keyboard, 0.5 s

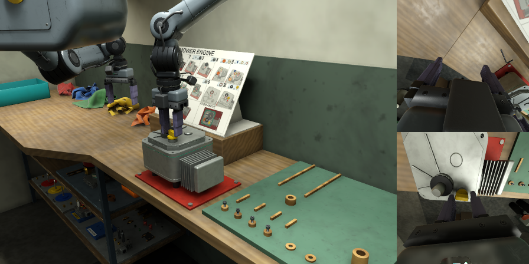R -90 335 944, 0 100 0, 83 0 -56, 36. L -303 328 1286, 0 100 0, 94 0 -35, 94. Base. Camera 521, -1 34 94, 100 4 0

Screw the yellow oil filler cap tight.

R> d2 s1 q62
